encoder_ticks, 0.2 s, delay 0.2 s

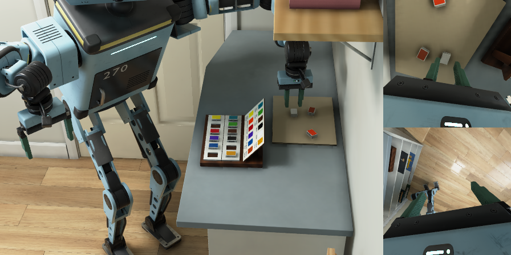R joints 15 117 25 107 118 -90 27, 420 -426 278, 0 0 -100, 0 -100 0, 110. L joints 128 69 -110 102 91 -78 -2, 485 416 60, 0 0 -100, -57 -82 0, 34. Torso joints 386. Base. Camera 1687 -822 1286, -66 44 -61, 59 81 -5
2215,3385,2331,3271,3392,1022,2354,110,3501,2828,796,3204,3086,1157,2022,34,386,0,0,2048

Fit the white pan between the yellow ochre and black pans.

2215,3385,2331,3271,3392,1022,2354,110,3488,2832,795,3196,3080,1169,1960,34,386,0,0,2048
